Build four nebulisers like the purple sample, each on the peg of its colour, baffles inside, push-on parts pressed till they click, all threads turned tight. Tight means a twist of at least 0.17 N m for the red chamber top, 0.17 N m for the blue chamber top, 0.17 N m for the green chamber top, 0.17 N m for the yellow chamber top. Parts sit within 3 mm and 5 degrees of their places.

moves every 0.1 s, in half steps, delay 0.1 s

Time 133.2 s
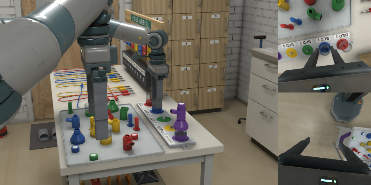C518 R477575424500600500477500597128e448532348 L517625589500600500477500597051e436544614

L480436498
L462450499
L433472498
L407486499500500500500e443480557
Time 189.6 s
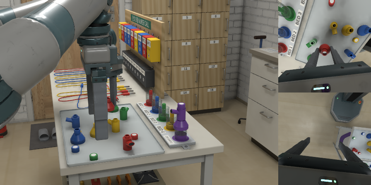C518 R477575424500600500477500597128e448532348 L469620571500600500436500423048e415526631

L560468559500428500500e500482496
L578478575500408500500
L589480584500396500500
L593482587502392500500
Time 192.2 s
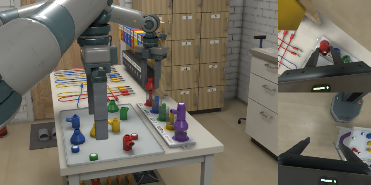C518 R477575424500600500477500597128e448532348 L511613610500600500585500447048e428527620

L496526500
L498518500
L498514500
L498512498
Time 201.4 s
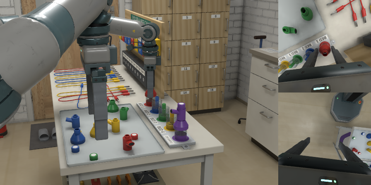C518 R477575424500600500477500597128e448531348 L511621610500600501504499600058e427542623

L498498500498476500500
L498498500500446500500
L498498500500414500500
L498498500500390500500e511492491
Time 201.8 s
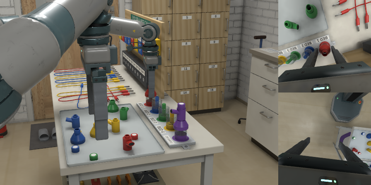C518 R477575424500600500477500597128e448531348 L511621610500600500484500599058e427542623

L498498500500376500500
L498496500500370500500
L498498498500370500500
L498498500500370500500
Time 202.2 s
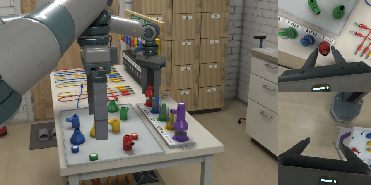C518 R477575424500600500477500597128e448532348 L511621610500600500421500561058e428540623

L498498500500370500500
L498498500500368500500
L498498498500368500500e503492494
L498498500500370500500
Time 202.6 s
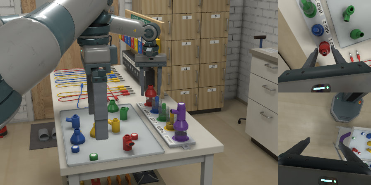C518 R477575424500600500477500597128e448532348 L511621610499600500401499485058e428539622

L498498500500370500500
L498498500500370500500
L498498500500386500500
L496498500500410498500e507492495
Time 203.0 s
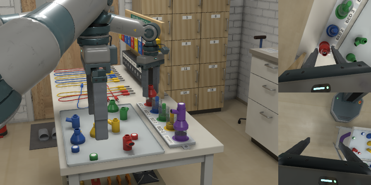C518 R477575424500600500477500597128e448531348 L511621610499600500442499418058e428538622

L496498499502444498500
hold
L498496500500492500500
hold
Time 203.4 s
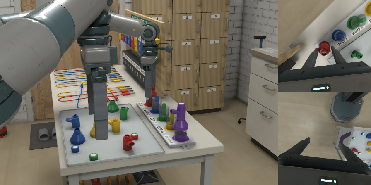C518 R477575424500600500477500597128e448532348 L511621610500600500472500404058e428536622

hold
L498500500500500500460
L498498498500500500460
L498498498500500500460
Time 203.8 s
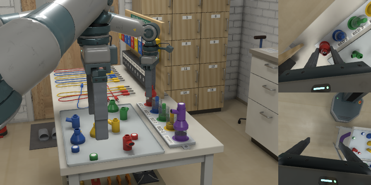C518 R477575424500600500477500597128e448532348 L511621610500600500472500404049e428536622

L498498498500500500490
L498498498500500500490
L498498498500500500490
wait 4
L496498499500530500500
L498498498500560500500
L498498498500588500500
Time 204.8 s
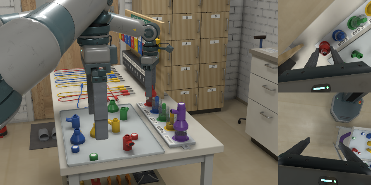C518 R477575424500600500477500597128e448532348 L511621610500600500468500405048e428536622

L498498498500602500500
L498498498500610500500
L498498498500612500500
L498498498500614500500
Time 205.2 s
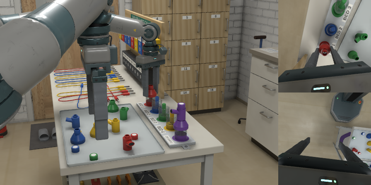C518 R477575424500600500477500597128e448532348 L511621610499600500421500438048e428538622

L496498499500614500500e502508498
L496498499500614500500
L496498499500612500500
L498498498500612500500
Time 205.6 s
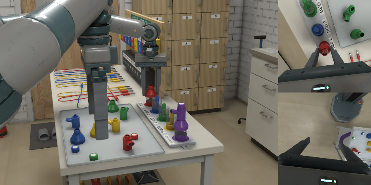C518 R477575424500600500477500597128e448532348 L511621610499600500400499503048e428539622

L498498496500610500500
L496498499498602500500e505506495
L496498499498590500500
L496498499498572500500
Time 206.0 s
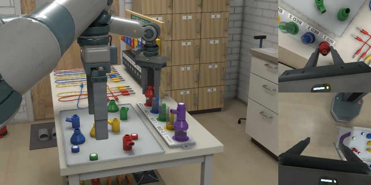C518 R477575424500600500477500597128e448532348 L511622610500600501423499564048e428541623

L496498499500556500500
L496498499498534500500
L496498499498518500500
hold
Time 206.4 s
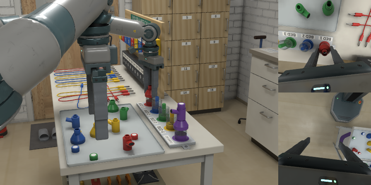C518 R477575424500600500477500597128e448532348 L511622610500600501451499587048e428541623

hold
hold
L496498499498502500511
hold
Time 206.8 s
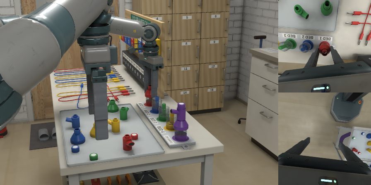C518 R477575424500600500477500597128e448532348 L511622610500600501453499588048e428541623

hold
hold
L498492500
L498480500
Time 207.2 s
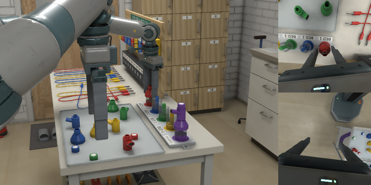C518 R477575424500600500477500597128e448532348 L511622610499600500454500589059e428541623

L498456500
L498430500
L493420495500494498505
L486426484502482500500
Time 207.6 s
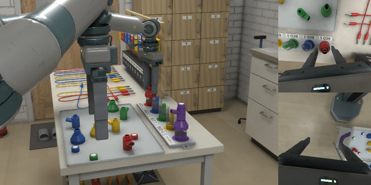C518 R477575424500600500477500597128e448532348 L511615610500600500454500589059e427538623

L472450465502460500500
L455474443500434500500e483472512
L443492428500414500500e476476517
L436500419498404500500e480480515
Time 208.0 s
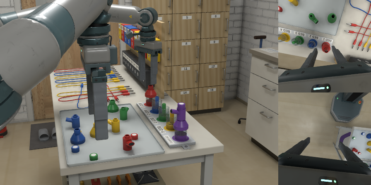C518 R477575424500600500477500597128e448532348 L507605605500600501436500577064e424532625

L433504416498400500500e481484512
L433508414498400500500e487486508
L433508416498400500500e492486503
L433508416498400500500
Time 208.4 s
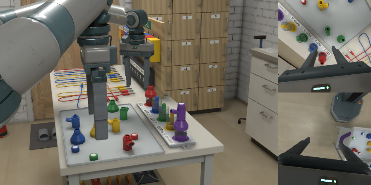C518 R477575424500600500477500597128e448531348 L496606590500600501404500527064e420528628

L433510416498400500500
L433508416498400500500
L433508416498400500500e510484487
L433510416498400500500e514478482
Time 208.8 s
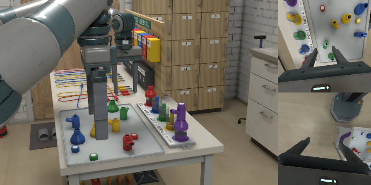C518 R477575424500600500477500597128e448532348 L484608575501600501406501466064e419525628

L433510416498400500500
L433508416498400500500
L433510416498400502500
L435508417498400500500
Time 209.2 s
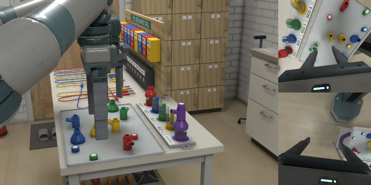C518 R477575424500600500477500597128e448532348 L473610560501600501443501418064e421521624

L436508419498402500500e533480460
L436508419500402500500
L436508419500404500500
L436510419498404502500
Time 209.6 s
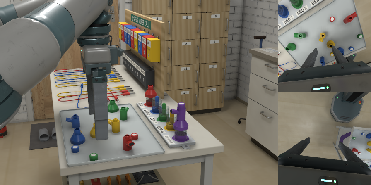C518 R477575424500600500477500597128e448532348 L460612543501600501507501400064e429517615

L436510421498404500500e543486440
L438510423498406500500e543484438
L448510438500424500500
L465510458498448502500
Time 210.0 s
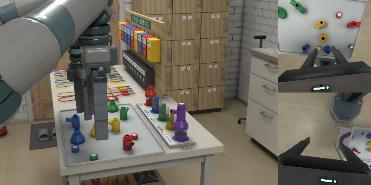C518 R477575424500600500477500597128e448532348 L450614530500600501555500417064e435514607

L481514478498472502500
L491518493498488500500
L494514499
L496508500
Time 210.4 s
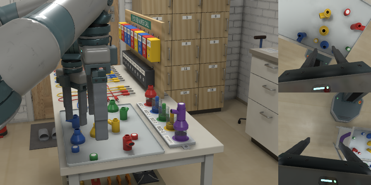C518 R477575424500600500477500597128e448531348 L446616525499600500574501432064e439515602

L498500500500500500500
hold
hold
hold
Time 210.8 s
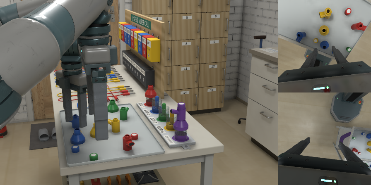C518 R477575424500600500477500597128e448532348 L446617524500600500574501433064e439516602

hold
hold
L498500502
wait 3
L496506502
L497516504
L497534504
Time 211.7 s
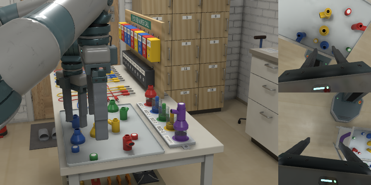C518 R477575424500600500477500597128e448531348 L446618525500600500574501433064e439516602

L498550502500498498500
L498560500e519542490
L498560500e517542492
L498548500e513534494
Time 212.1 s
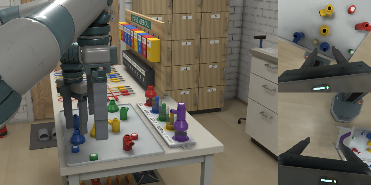C518 R477575424500600500477500597128e448531348 L446626525500600500574500433064e441522601

L496532502
L496516502
L498506502500500500460
L498500500500500500460
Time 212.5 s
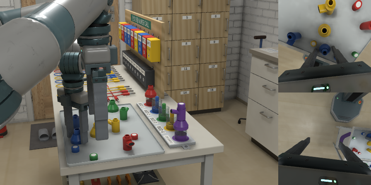C518 R477575424500600500477500597128e448531348 L446633525500600500574500433064e443527600

L498498500500500500460
L498498500500500500490
L498496500500500500490
L498486502500500500490
L500468504
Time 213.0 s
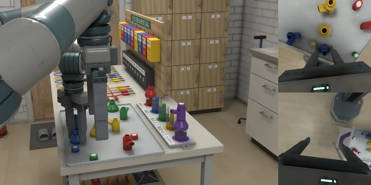C518 R477575424500600500477500597128e448531348 L446633525500600500574500433049e443526600

L509436511500494500500
L521412522500486500500e465440526
L541416541500472500500e455444540
L560436559500460500500e452462550
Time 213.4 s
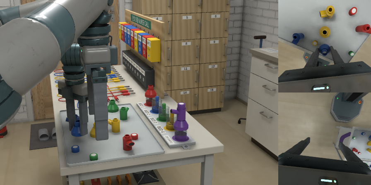C518 R477575424500600500477500597128e448531348 L448624527500600501577500436049e440520603

L578462575500450500500e456486552
L591478585500442500500e463498547
L596486589500440498500
L598486589500438498500
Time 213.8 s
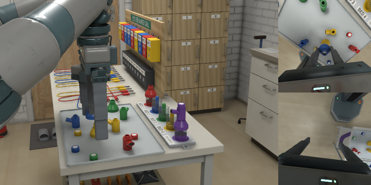C518 R477575424500600500477500597128e448532348 L461615538499600500592501460049e432516612

L596488591502438498500
L596488591502440498500
L596488591502440498500
L596488591502440498500e504506498
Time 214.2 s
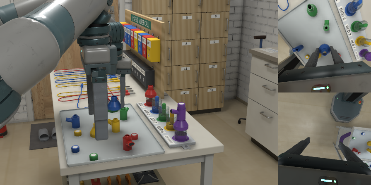C518 R477575424500600500477500597128e448531348 L481613556500600500600500502049e428518617

L596488591502438500500
L596486589502438498500
L596486589502440498500
L595488587502440498500
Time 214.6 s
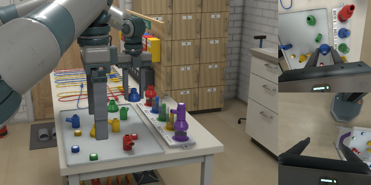C518 R477575424500600500477500597128e448532348 L498611572499600500592501539049e430519616

L589490582502444498500
L575496571502452498500
L553502550502466498500
L532508530502480498500
